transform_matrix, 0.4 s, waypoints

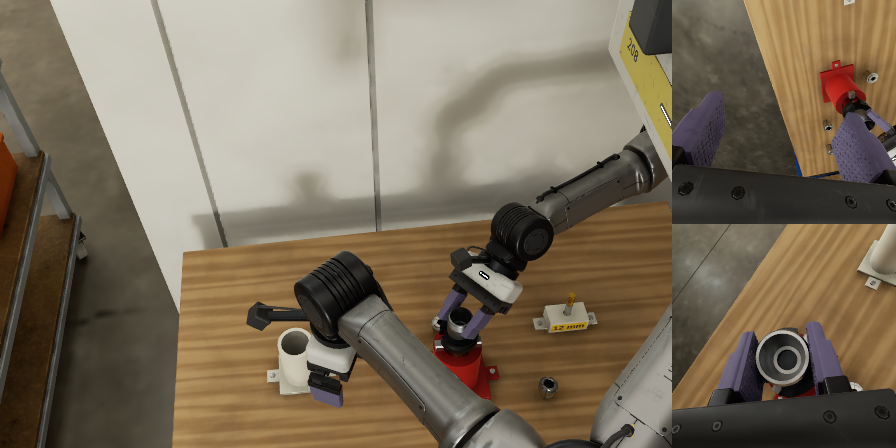R 312 53 191, 62 49 -61, 62 -78 0, 39. L 499 197 361, 2 -7 -100, -42 -90 5, 94. Base. Camera 485 709 1262, 0 -64 -77, -99 8 -7
right matrix: 0.478 0.622 0.620 0.312 0.377 -0.783 0.494 0.053 0.793 -0.002 -0.609 0.191; gripper: 0.039
left matrix: 0.906 -0.424 0.023 0.499 -0.421 -0.904 -0.065 0.197 0.049 0.049 -0.998 0.361; gripper: 0.094
base: 0.000 0.000 0.000

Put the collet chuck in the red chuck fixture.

right matrix: 0.479 0.622 0.620 0.312 0.378 -0.783 0.493 0.052 0.792 -0.002 -0.610 0.165; gripper: 0.000
left matrix: 0.905 -0.424 0.024 0.500 -0.421 -0.904 -0.065 0.198 0.049 0.049 -0.998 0.361
